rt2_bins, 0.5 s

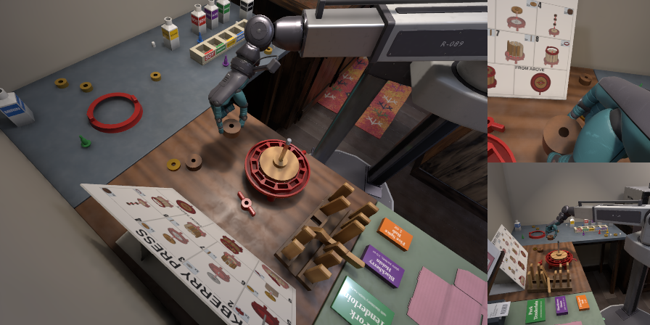R 380 -595 155, 29 30 -91, 73 -69 0, 22, tips 15 16 122, 15 73 123, 7 32 70, -8 29 64, -17 31 57. Base. Camera 775 -471 641, -53 -9 -85, -33 94 10

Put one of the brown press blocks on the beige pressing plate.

0 133 209 169 129 128 184 235 128 128 128 128 128 128 128 128 128 128 128 128 128 128 128 128 128 128
